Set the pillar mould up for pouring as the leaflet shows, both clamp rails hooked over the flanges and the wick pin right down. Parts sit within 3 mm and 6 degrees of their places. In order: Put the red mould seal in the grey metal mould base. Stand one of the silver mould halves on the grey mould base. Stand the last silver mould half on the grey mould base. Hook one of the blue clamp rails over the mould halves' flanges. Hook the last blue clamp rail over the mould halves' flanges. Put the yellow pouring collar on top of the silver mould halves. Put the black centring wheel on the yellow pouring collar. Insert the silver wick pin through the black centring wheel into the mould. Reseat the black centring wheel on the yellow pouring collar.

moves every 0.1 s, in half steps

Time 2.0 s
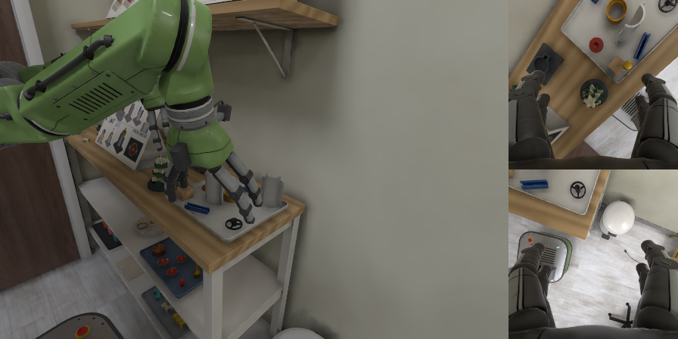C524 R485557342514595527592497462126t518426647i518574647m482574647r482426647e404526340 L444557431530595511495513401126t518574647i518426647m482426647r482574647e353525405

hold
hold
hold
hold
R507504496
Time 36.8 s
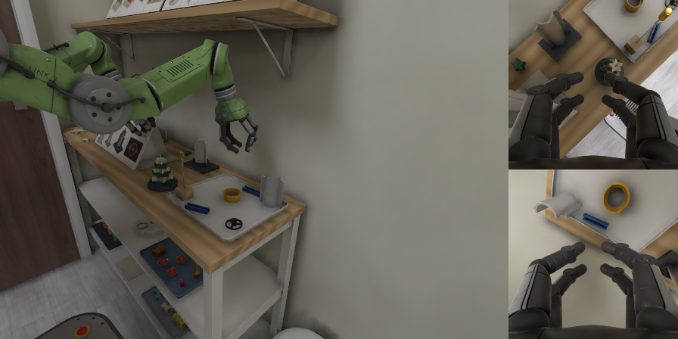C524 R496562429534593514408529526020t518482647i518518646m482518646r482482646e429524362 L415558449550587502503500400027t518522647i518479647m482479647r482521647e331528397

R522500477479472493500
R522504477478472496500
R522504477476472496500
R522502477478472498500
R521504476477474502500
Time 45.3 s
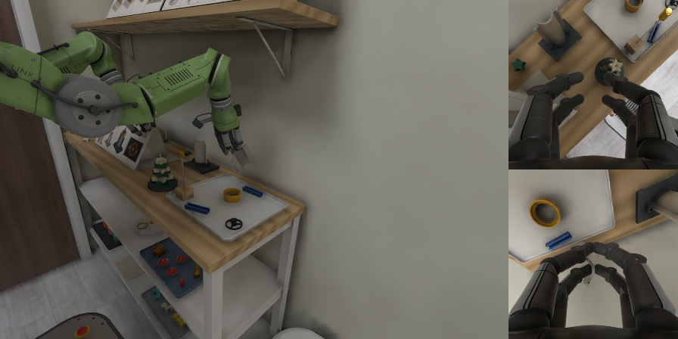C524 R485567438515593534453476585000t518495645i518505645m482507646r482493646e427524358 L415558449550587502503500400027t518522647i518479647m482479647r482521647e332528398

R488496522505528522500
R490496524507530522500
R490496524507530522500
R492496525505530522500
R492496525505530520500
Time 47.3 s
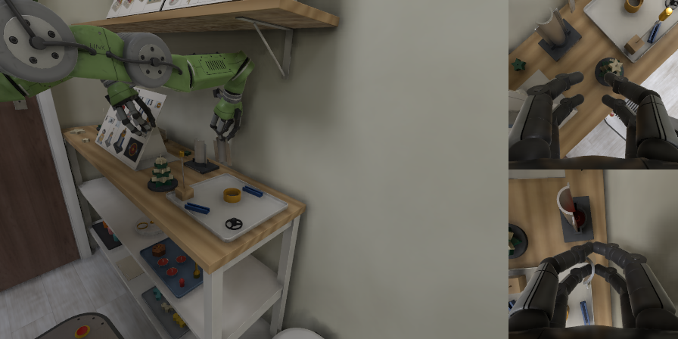C524 R477565467479591535575492566000t518495645i518505645m482507646r482493646e444505382 L415558449550587502503500400027t518522647i518479647m482479647r482521647e331528397

R485496527495526519500
R474498530497516512500
R464498534499506506500
R458498537
R455500538
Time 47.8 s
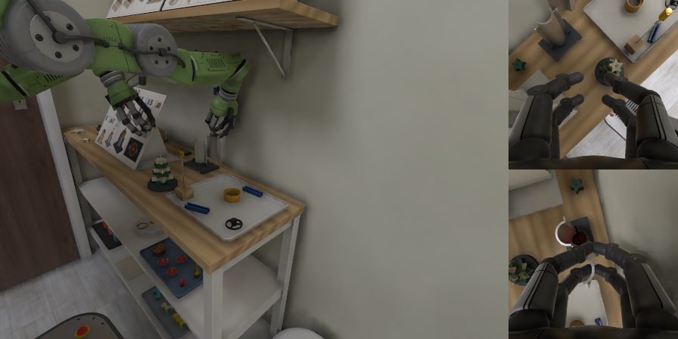C524 R469565476474590535583502555000t518495645i518505645m482507646r482493646e444501389 L415558449550587502503500400027t518522647i518479647m482479647r482521647e331528397

R453500539
R463500530
R482500512
hold
hold
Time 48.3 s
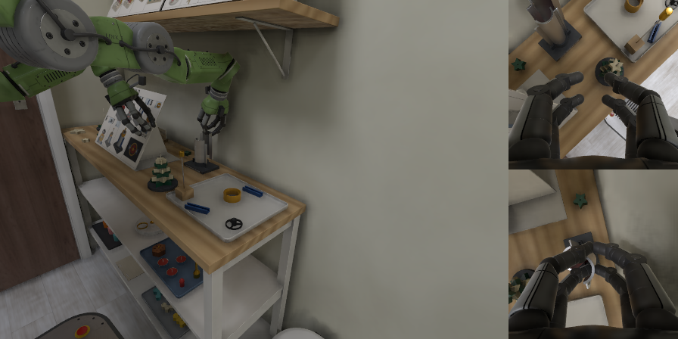C524 R462566483474590535583502555000t518495645i518505645m482507646r482493646e441500393 L415558450550587502503500400027t518522647i518479647m482479647r482521647e331528397

hold
Re499516498
Re499516498
hold
hold
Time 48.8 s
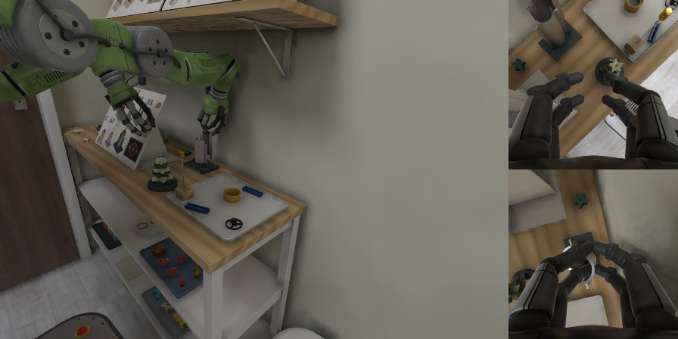C524 R462565483474590536583502555000t518495645i518505645m482507646r482493646e441502393 L415558449550587502503500400027t518522647i518479647m482479647r482521647e331528397

R488498507
R480498515
R485498511
hold
hold
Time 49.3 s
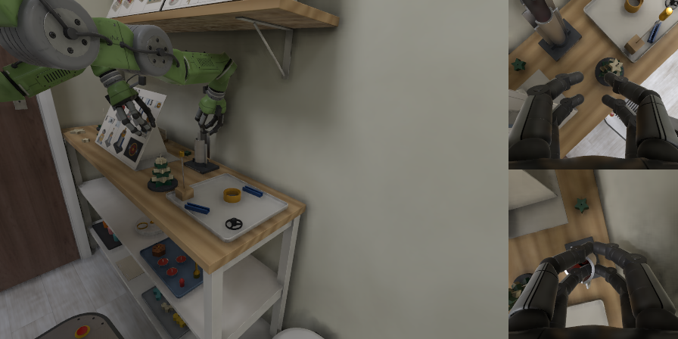C524 R459566486474590535583502555000t518495645i518505645m482507646r482493646e440501395 L415558450550587502503500400027t518522647i518479647m482479647r482521647e331528397

hold
hold
hold
hold
hold
hold
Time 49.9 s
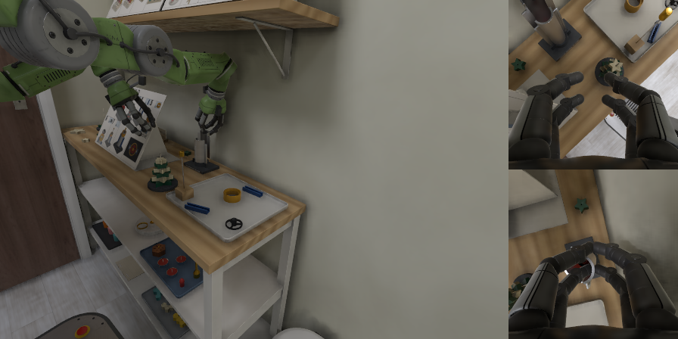C524 R459566486474590536583502555000t518495645i518505645m482507646r482493646e440501395 L415558449550587502503500400027t518522647i518479647m482479647r482521647e331528397

R498502493499502504500
R497506489500502506500
R497510489500500508500
R496510491500500508500
R496510493500500506500
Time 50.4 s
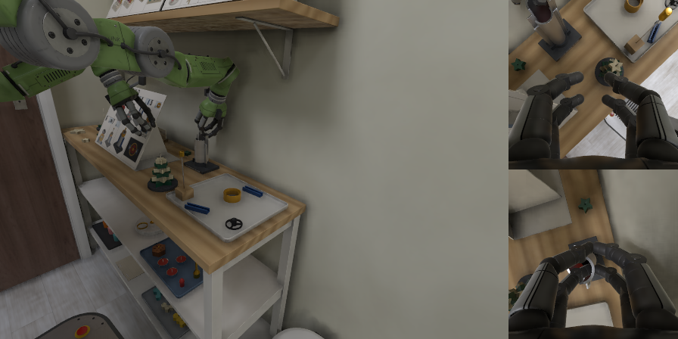C524 R459568484469588536583507555000t518495645i518505645m482507646r482493646e441502394 L415558449550587502503500400027t518522647i518479647m482479647r482521647e331528397

R498512493
R499506496
R501502496
R503500495
R504500493
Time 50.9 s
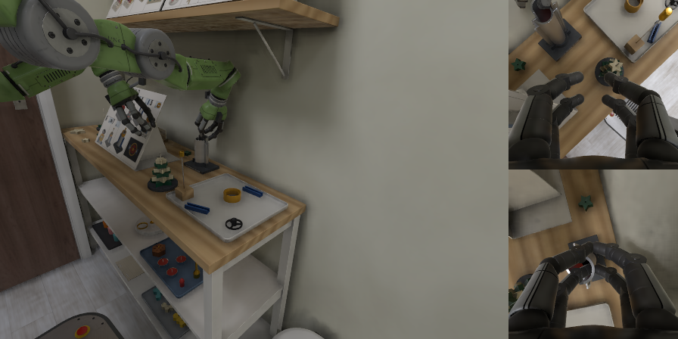C524 R459570483469588536583507555000t518495645i518505645m482507646r482493646e442503394 L415558449550587502503500400027t518522647i518479647m482479647r482521647e331528397

R499502496497500497500
R493506502495500495500
R488510505494500492500
R486512507492500490500
R491508504
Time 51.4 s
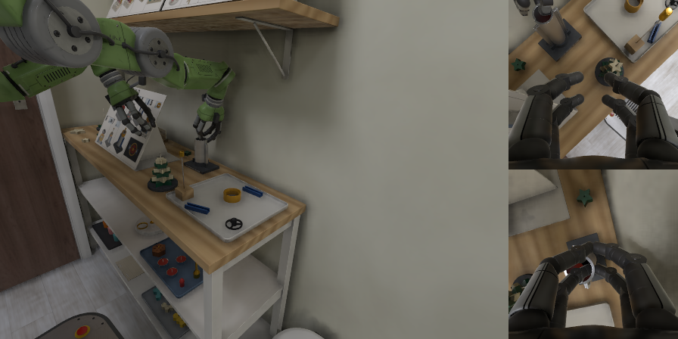C524 R457573484474591531584505555000t518495645i518505645m482507646r482493646e440502396 L415558449550587502503500400027t518522647i518479647m482479647r482521647e331528397

R496502499499500498500
hold
hold
hold
hold
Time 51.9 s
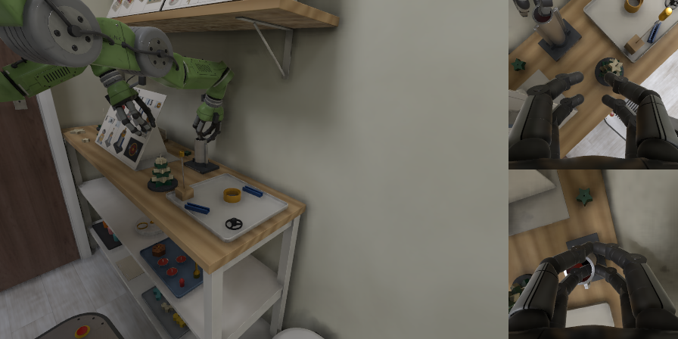C524 R457573484474592531584505554000t518495645i518505645m482507646r482493646e440502397 L415558449550587502503500400027t518522647i518479647m482479647r482521647e331528397

Rt500515492i500478487m500476486r500524486 L505498497500504498500
Rt500506496i500489494m500487493r500513493 L514498495503508497500
Rt500495500i500503500m500501499r500499499 L520498493503512495500
Rt500491502i500508502m500506501r500494501 L527496492503514495500
Ri500508502m500507501r500493501 L529496493503514495500
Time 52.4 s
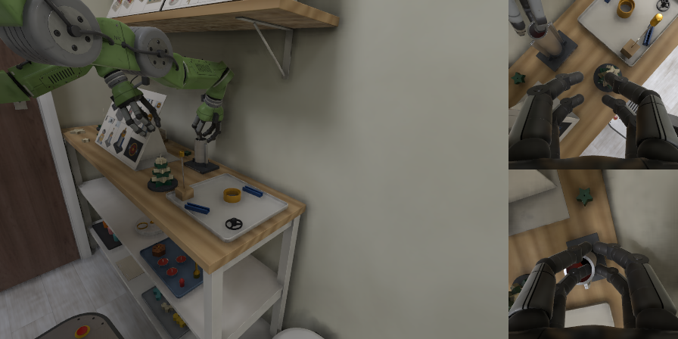C524 R457573484474592531584505554004t518489646i518509646m482510646r482490646e440502397 L421557448553585499494503400027t518522647i518479647m482479647r482521647e333529399

R500494498t500495501m500506501r500493501 L529498491504514493500
R500474498m500503500r500497500 L527496490504514493500
R502454490500498500500t500498500i500503500m500502500r500498500 L527494492504514493500
R522452464500492498500t500495500i500505500m500504500r500496500e506498477 L527496492504514493500
R541462436501486496500e512510460 L527498490503514495500
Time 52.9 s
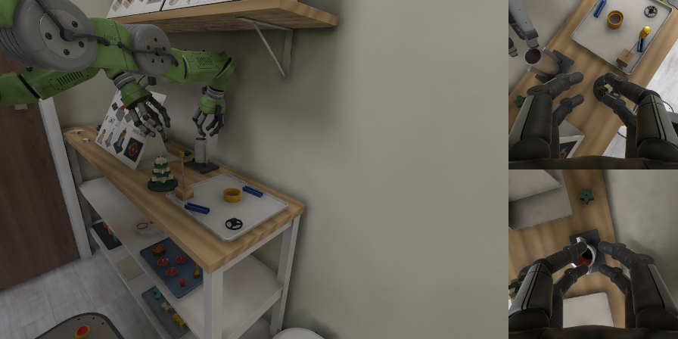C524 R461565479474592530582504558016t518483647i518516647m482516646r482484647e440501394 L428557446558582494480507402027t518522647i518479647m482479647r482521647e336530402

R551468420501484496500 L529496491503514495500e517508515
R553470414499482496500 L531496491504514493500e517508515
R548476411499480496500 L529498491504516493500e515506514
R540478409501482494500 L527496492504516493500e515502514
R529488402501482494500 L527496492504514493500e517504513
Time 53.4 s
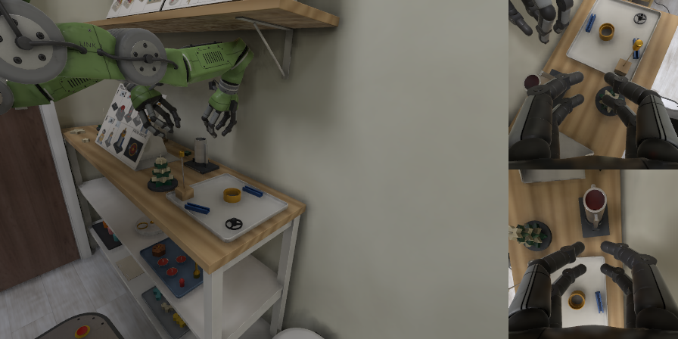C524 R473558456475593528571498570021t518481647i518518647m482518646r482481647e441505379 L437556444561578488467511406027t518522647i518479647m482479647r482521647e341531405

R522492398500480494500 L527494492504514493500
R516498397499480496500 L527496492504514493500
R512504398499482496500 L527498492503514495500
R506516404499482496500 L527496492503514495500
R500528411499480498500 L528496495504514493500
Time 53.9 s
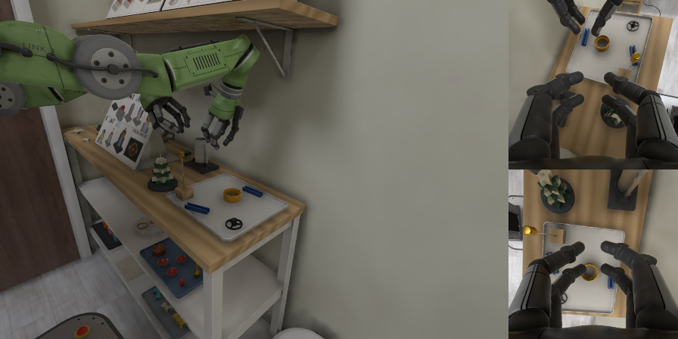C524 R476560429476594524558494581021t518481647i518518647m482518646r482481647e436509362 L445555442563575482456517412027t518522647i518479647m482479647r482521647e346531409

R492546417496480499500 L528496495504514493500
R484560424494482500500 L527496492502514492500
R479570429494482500500 L527496492504514493500
R477572430494482500500 L526496494504514493500
R477574430494482500500 L527498492503514495500
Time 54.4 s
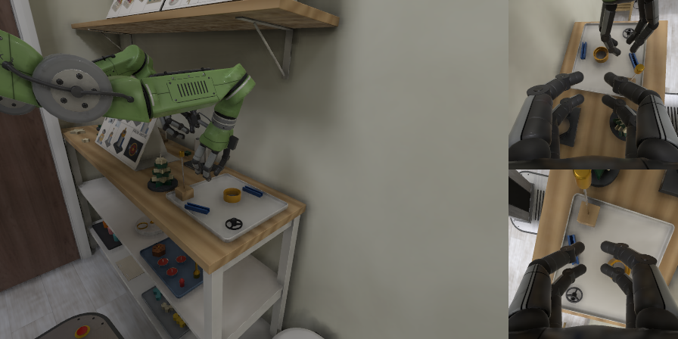C524 R471578408472595516543498590021t518481647i518518647m482518646r482481647e429517352 L453555440565572476445522419027t518522647i518479647m482479647r482521647e351531412

R478572434494482500500e475538475 L527496492503514495500e515496508
R481562452494486499500e488522489 L522496495503512495500e520498511
R489548472496492499500 L515496498501510496500
R493526488 L507496498
R497508497 L500500500500500498500
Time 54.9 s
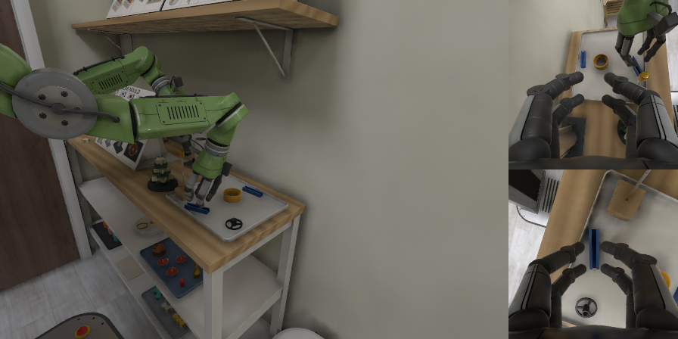C524 R468591399471595510535501594021t518481647i518518647m482518646r482481647e424522348 L458554439565570471439525425027t518522647i518479647m482479647r482521647e356530415

hold
L496498499
hold
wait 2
R498500501
hold
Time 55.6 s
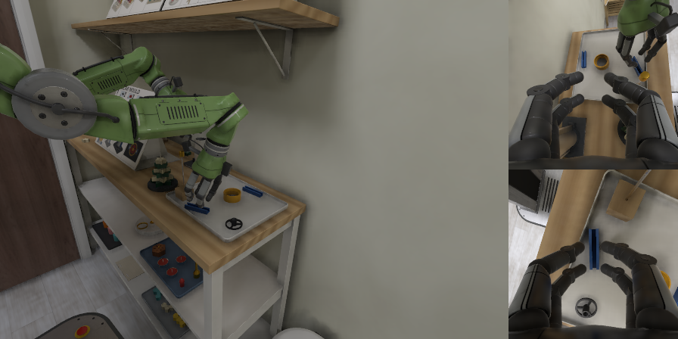C524 R468591400471595510535501594021t518481647i518518647m482518646r482481647e424522348 L458554439566570472440526424027t518522647i518479647m482479647r482521647e355530415

hold
hold
R500508500
R500520500502500500500
R500524498
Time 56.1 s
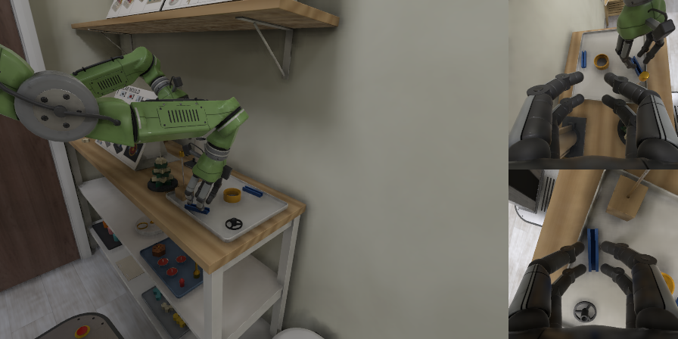C524 R468594400470595511535500594021t518481647i518518647m482518646r482481647e425523348 L458554439566570472440526424027t518522647i518479647m482479647r482521647e355530415

R499522498
R498516500
R498508500
hold
R498500500
Rt500503500i500497500m500497500r500503500
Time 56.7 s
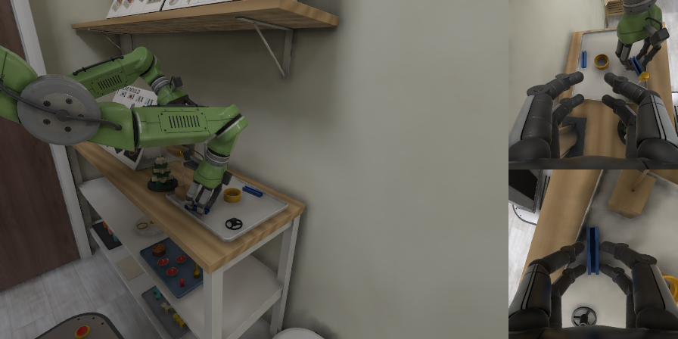C524 R468597400471595511535500594021t518481647i518518647m482518646r482481647e425524348 L458554439566570472440526424027t518522647i518479647m482479647r482521647e355530415

Rt500505500i500494500m500495500r500505500
Rt500505500
Rt500505500i500494500m500495500r500506500
R498500500t500505500i500494500m500498500r500506500
Rt500505500i500494500m500500499r500501499
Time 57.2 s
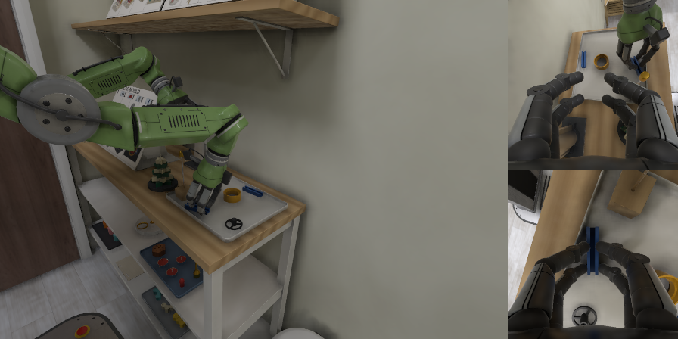C524 R468597400471595511535500594005t518489647i518510647m482514647r482484648e425524348 L458554439566570472440526424027t518522647i518479647m482479647r482521647e355530415

Rt500505500i500494500m500500499r500501499
Rt500505500i500495500
Rt500501500i500498499r500503499
Rt500509495i500486492m500487495r500515494
Rt500516491i500474485m500476489r500526488
